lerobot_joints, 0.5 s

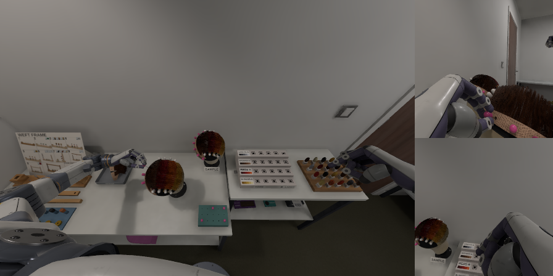R joints 76 102 -80 131 105 -23 24, 439 -284 522, 18 62 -76, 96 5 27, 0, tips 21 44 81, 18 48 125, 6 44 75, -10 40 66, -22 39 59. L joints 19 63 -43 53 -9 84 97, 444 422 290, -2 -86 -51, -71 37 -59, 3, tips 14 -36 124, 24 -54 125, 6 -53 126, -10 -43 56, -22 -42 51. Torso joints 892. Base. Head 13 44. Camera 130 19 857, 70 17 -70, 23 -97 0
{"right_j1.pos": 76.0, "right_j2.pos": 102.3, "right_j3.pos": -79.8, "right_j4.pos": 131.4, "right_j5.pos": 105.3, "right_j6.pos": -22.9, "right_j7.pos": 24.3, "right_grip.pos": 0, "right_thumb_x.pos": 20.9, "right_thumb_y.pos": 43.7, "right_thumb_z.pos": 80.5, "right_index_x.pos": 17.6, "right_index_y.pos": 48.0, "right_index_z.pos": 124.6, "right_middle_x.pos": 5.7, "right_middle_y.pos": 43.5, "right_middle_z.pos": 74.7, "right_ring_x.pos": -9.9, "right_ring_y.pos": 40.5, "right_ring_z.pos": 66.1, "right_little_x.pos": -22.0, "right_little_y.pos": 39.0, "right_little_z.pos": 59.4, "left_j1.pos": 18.6, "left_j2.pos": 63.3, "left_j3.pos": -42.9, "left_j4.pos": 53.4, "left_j5.pos": -9.3, "left_j6.pos": 84.4, "left_j7.pos": 96.6, "left_grip.pos": 3, "left_thumb_x.pos": 14.3, "left_thumb_y.pos": -35.8, "left_thumb_z.pos": 124.5, "left_index_x.pos": 23.9, "left_index_y.pos": -54.0, "left_index_z.pos": 125.1, "left_middle_x.pos": 6.2, "left_middle_y.pos": -53.3, "left_middle_z.pos": 125.7, "left_ring_x.pos": -10.0, "left_ring_y.pos": -43.4, "left_ring_z.pos": 55.7, "left_little_x.pos": -21.9, "left_little_y.pos": -41.9, "left_little_z.pos": 51.1, "t1.pos": 892.1, "forward.pos": 0.0, "left.pos": 0.0, "turn_left.pos": 0.0, "pan.pos": 13.4, "tilt.pos": 44.1}

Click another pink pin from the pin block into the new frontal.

{"right_j1.pos": 76.0, "right_j2.pos": 102.3, "right_j3.pos": -79.9, "right_j4.pos": 131.3, "right_j5.pos": 105.7, "right_j6.pos": -22.9, "right_j7.pos": 24.0, "right_grip.pos": 0, "right_thumb_x.pos": 20.9, "right_thumb_y.pos": 43.8, "right_thumb_z.pos": 80.6, "right_index_x.pos": 17.2, "right_index_y.pos": 48.0, "right_index_z.pos": 124.6, "right_middle_x.pos": 5.7, "right_middle_y.pos": 43.3, "right_middle_z.pos": 74.9, "right_ring_x.pos": -10.0, "right_ring_y.pos": 40.5, "right_ring_z.pos": 66.0, "right_little_x.pos": -21.9, "right_little_y.pos": 39.1, "right_little_z.pos": 59.3, "left_j1.pos": 17.9, "left_j2.pos": 63.3, "left_j3.pos": -42.9, "left_j4.pos": 54.6, "left_j5.pos": -9.1, "left_j6.pos": 83.3, "left_j7.pos": 96.2, "left_grip.pos": 0, "left_thumb_x.pos": 14.7, "left_thumb_y.pos": -47.0, "left_thumb_z.pos": 120.8, "left_index_x.pos": 22.7, "left_index_y.pos": -49.3, "left_index_z.pos": 123.3, "left_middle_x.pos": 5.2, "left_middle_y.pos": -45.3, "left_middle_z.pos": 121.7, "left_ring_x.pos": -10.3, "left_ring_y.pos": -42.8, "left_ring_z.pos": 55.9, "left_little_x.pos": -21.3, "left_little_y.pos": -41.2, "left_little_z.pos": 51.4, "t1.pos": 892.1, "forward.pos": 0.0, "left.pos": 0.0, "turn_left.pos": 0.0, "pan.pos": 13.4, "tilt.pos": 44.1}
